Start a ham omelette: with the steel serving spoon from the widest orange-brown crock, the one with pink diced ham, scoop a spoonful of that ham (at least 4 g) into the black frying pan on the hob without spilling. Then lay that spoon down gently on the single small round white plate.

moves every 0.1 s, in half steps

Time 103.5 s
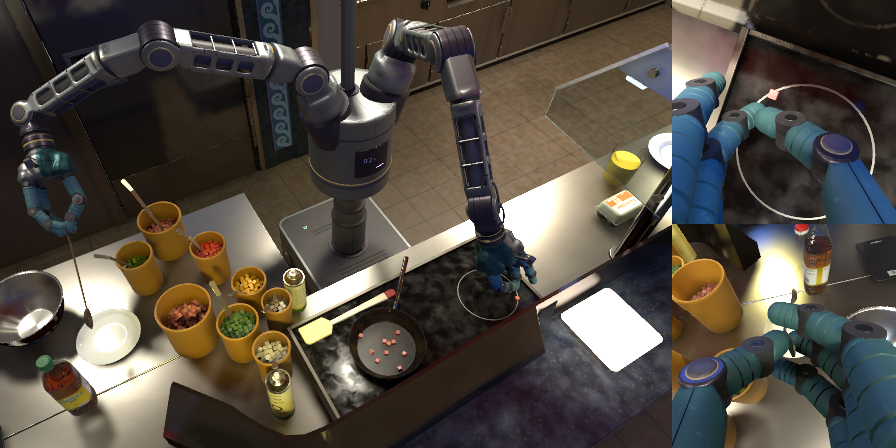C550 R302793496531558424406511469000t500492730i537495728m500516735r463495728e376701589 L637848473539590480436511424000t500482727i537420749m500466745r463419749e581695571

Li500565500m500516504
Lt500475483i500520498m500514500r500517499
Rt500512494m500469483 Lt500483486i500504498m500523498r500504499
Rt500513494m500468484 Lt500497493i500515485m500534484r500511486
Rt500512494m500469484 Lt500516500i500510459m500542457r500514457
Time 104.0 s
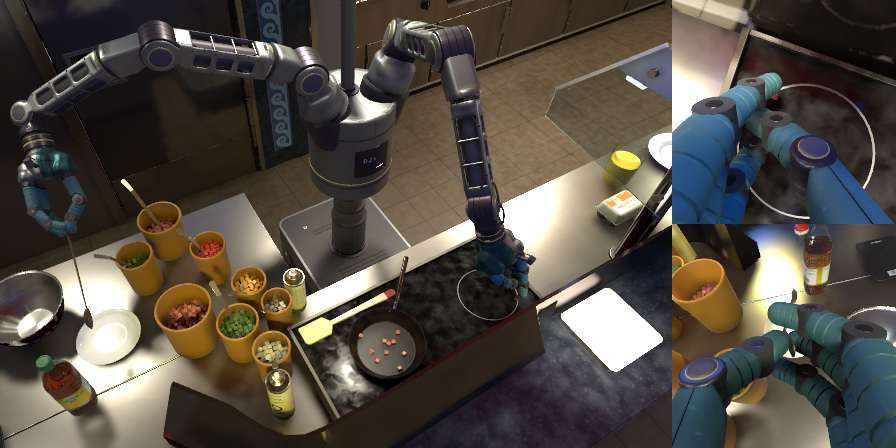C550 R302793496531558424406511469000t500492730i537495728m500516735r463495728e376701589 L637848473539590480436511424000t500470728i537485746m500453751r463480748e581695571

Lt500526501i500499433m500528432r500508433
Lt500534505i500491445m500520434r500493440
Lt500532509i500486467m500525444r500487467
Lt500519505i500493489m500508473r500493489
Lt500508501i500495495m500500494r500495497
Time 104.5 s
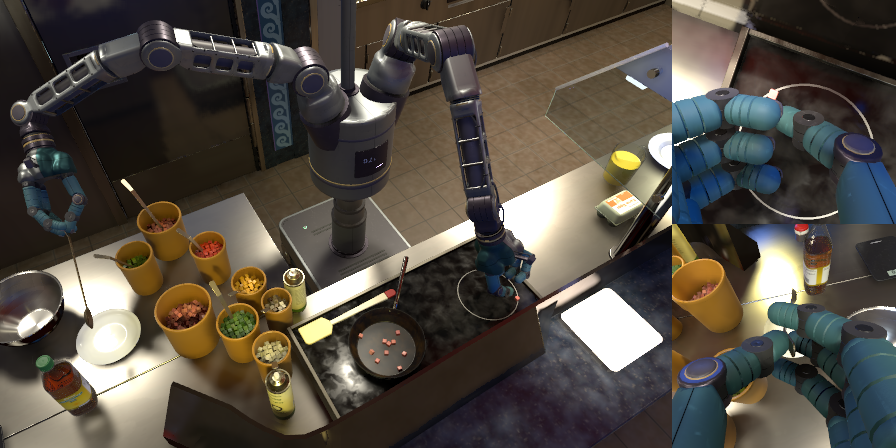C550 R302793496531558424406511469000t500492730i537495728m500515735r463495728e376701589 L637848473539590480436511424000t500502729i537484675m500477676r463484675e581695571

Rt500512494m500470484 Lt500500499m500500498r500498498
Rt500511494 Lt500505504i500495508m500500506r500495509
Lt500533512i500468542m500485535r500468542
Lt500567513i500415558m500446558r500410555
Lt500591505i500372527m500420549r500377530
